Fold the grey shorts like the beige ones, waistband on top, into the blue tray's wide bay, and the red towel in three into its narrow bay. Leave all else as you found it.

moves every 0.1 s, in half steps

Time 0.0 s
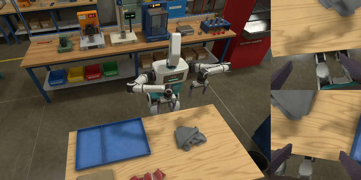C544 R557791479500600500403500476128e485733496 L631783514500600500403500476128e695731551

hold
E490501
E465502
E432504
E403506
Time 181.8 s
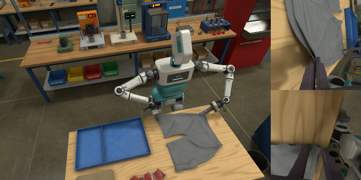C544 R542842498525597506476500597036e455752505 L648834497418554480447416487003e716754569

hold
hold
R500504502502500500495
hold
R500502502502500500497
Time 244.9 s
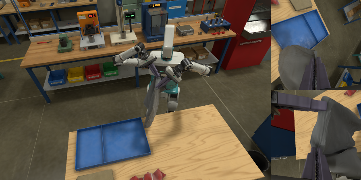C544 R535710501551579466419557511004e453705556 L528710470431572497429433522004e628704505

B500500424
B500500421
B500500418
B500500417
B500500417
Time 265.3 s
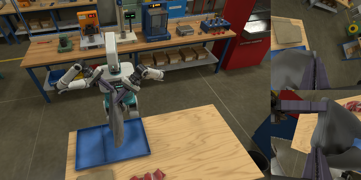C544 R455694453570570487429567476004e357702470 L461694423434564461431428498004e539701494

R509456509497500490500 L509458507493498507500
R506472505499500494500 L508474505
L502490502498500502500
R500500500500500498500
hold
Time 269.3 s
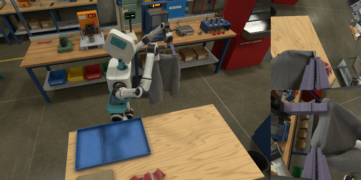C544 R543690544528567569512569428004e505700448 L575690544527561426487426434004e521700632

B500500561
B500500556
B500500551
B500500546
L498500498 B500500540
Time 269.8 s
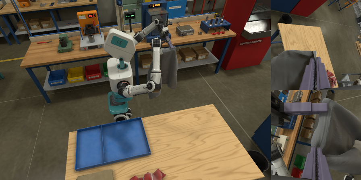C544 R543690564514567573526569432004e526700463 L574690570541561432501426433004e503700646

B500500534
L500498498 B500500528
R500500498 B500500522
R501500496 B500500515
L501500496 B500500509
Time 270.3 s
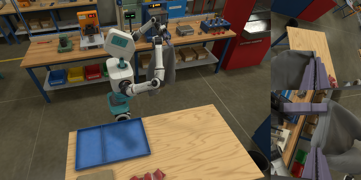C544 R541690572507567574532569435004e534701471 L572689581547561436507426433004e493700651

R498498498500500500500 B501500503
B505500500
B513500500
B521500500
B529500500
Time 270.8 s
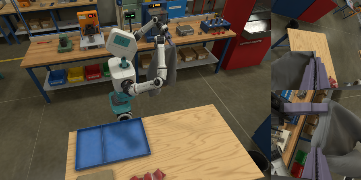C544 R547689574508567574532569435004e539700473 L578689582547561437507426433004e497700652

B537500500
R502500500 B543500500
B549500500
B555500500
B560500499
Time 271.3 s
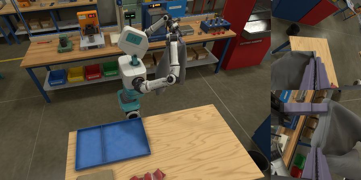C544 R573689581507567574532569435004e563700480 L603689590547561437507426433004e521700659

B563500499
B566500500
B569500500
B570500500
B570500500
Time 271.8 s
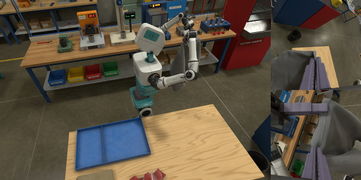C544 R609690592507567574532569435004e598700490 L639690600547561436507426433004e557700669

B569500500
B568500499
B566500499
B562500500
B557500500
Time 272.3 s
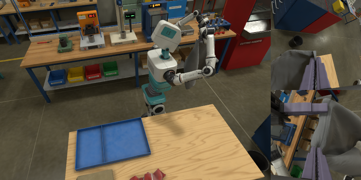C544 R644690602507567574532569435004e633701501 L674690610547561436507426433004e592700680

B552500500
B547500500
B541500500
B534500499
B526500499
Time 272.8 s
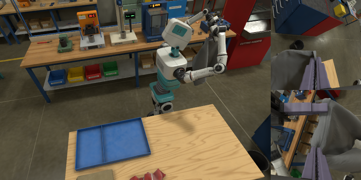C544 R666690608507567574532569435004e657701508 L696690616546561436506426433004e616700687

B518500500
B510500500
hold
B500500495
B500500489
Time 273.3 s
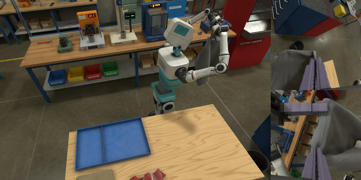C544 R669690608508567574531569434004e661701508 L699689616546561436506426433004e621700688

B500500482
B500500475
B500500468
R498498498 B501500462
B501500456
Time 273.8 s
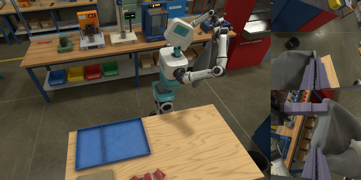C544 R671690597517567572523569431004e652701500 L702689601538561431498426433004e631700682

R500500498 L502500498 B500500451
B500500446
R498498498500502500500 B500500440
B500500435
B500500432
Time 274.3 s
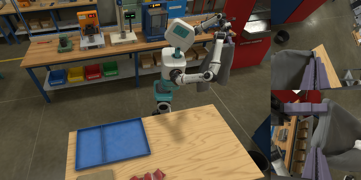C544 R670690574533567567507569428004e631700485 L702690572522562424483426435004e650700667

R498500498 B500500428
L498498498 B500500425
Le496494501 B500500422
B500500420
B500500418
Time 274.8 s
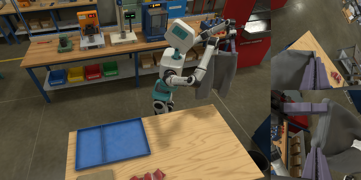C544 R662690546551567554485569429004e599701472 L691689535499562421465426443004e669699642

B500500417
B500500416
B500500416
B500500417
B500500418
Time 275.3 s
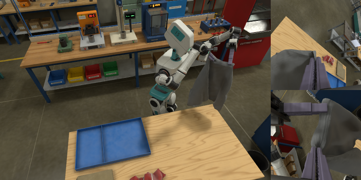C544 R644690521566567535464569437004e561701470 L668689501474562426449426457004e681699609

B500500420
B500500422
B500500425
B500500428
R499498502502500501500 B500500431
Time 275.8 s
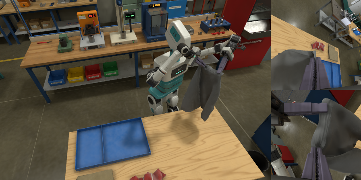C544 R621690503573567515447569450004e527701479 L638689477454562436438426473004e682699577

L502500501 B500500435
B500500440
R502500501 B500500445
B500500451
B500500456
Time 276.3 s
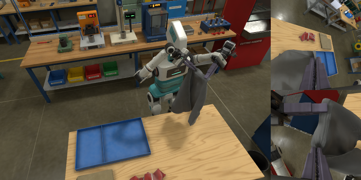C544 R602690495574567499438569463004e503701492 L613690466441562448434426487004e677699553

B500500462
L502498501 B500500468
B500500475
B500500481
B500500488
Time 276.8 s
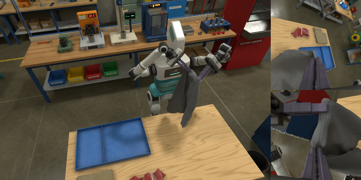C544 R592690493574567492434569469004e493701501 L601689463436561454433426494004e672699542

R502500502 L502500500 B501500494
B507500499
B520500501
B533500501
R502502490 B536500500
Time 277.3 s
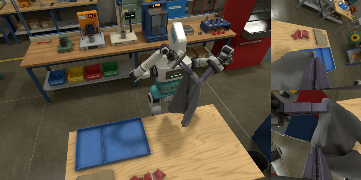C544 R595690484574567491434569470004e494701494 L603689453436561454433426494004e674699534

R501502492502498500500 B528500499
hold
hold
hold
hold
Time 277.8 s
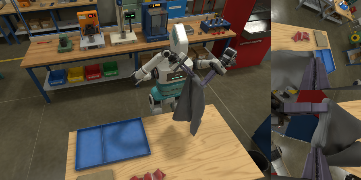C544 R596689479574567492434569469004e496701487 L604689449436561454433426494004e676699527

hold
R500500498
hold
hold
hold
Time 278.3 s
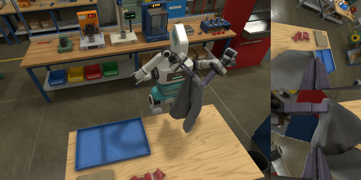C544 R596689479574567492434569469004e496701487 L604689449436561454433426494004e676699527

hold
hold
hold
hold
L500500500
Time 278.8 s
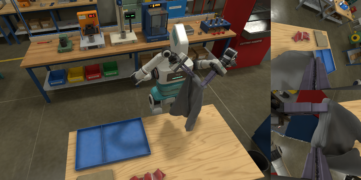C544 R596690479574567492434569469004e496701487 L604690448436561454433426494004e676699527

E508509
E520521
E526526
hold
hold
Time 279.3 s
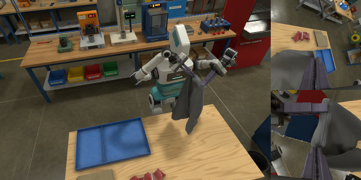C544 R596690479574567492434569469004e496701487 L604690448436561454433426494004e676699527

hold
hold
hold
hold
hold
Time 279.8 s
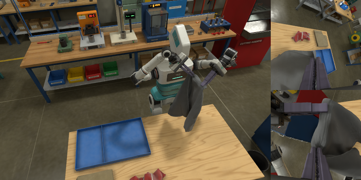C544 R596690479574567492434569469004e496701487 L604690448436561454433426494004e676699527

hold
hold
hold
hold
hold
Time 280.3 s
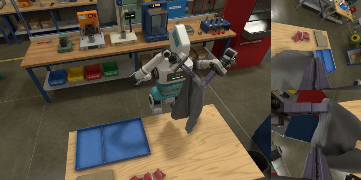C544 R596690479574567492434569469004e496701487 L604690448436561454433426494004e676699527

hold
hold
hold
hold
hold
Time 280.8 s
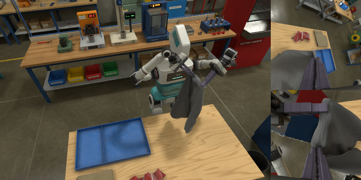C544 R596690479574567492434569469004e496701487 L604690448436561454433426494004e676699527

hold
hold
hold
hold
hold
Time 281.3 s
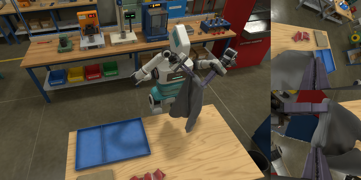C544 R596690479574567492434569469004e496701487 L604690448436561454433426494004e676699527

hold
hold
hold
hold
hold
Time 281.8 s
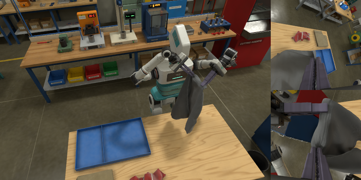C544 R596690479574567492434569469004e496701487 L604690448436561454433426494004e676699527

hold
hold
hold
hold
hold
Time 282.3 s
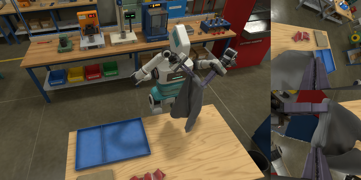C544 R596690479574567492434569469004e496701487 L604690448436561454433426494004e676699527

hold
hold
hold
hold
hold
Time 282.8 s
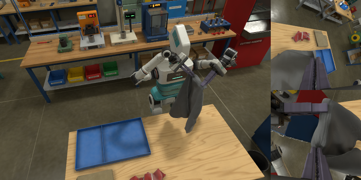C544 R596690479574567492434569469004e496701487 L604690448436561454433426494004e676699527

hold
hold
hold
hold
hold
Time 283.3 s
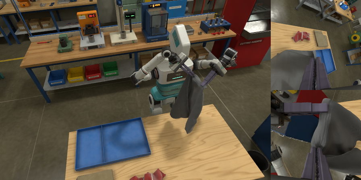C544 R596690479574567492434569469004e496701487 L604690448436561454433426494004e676699527

hold
hold
hold
hold
hold
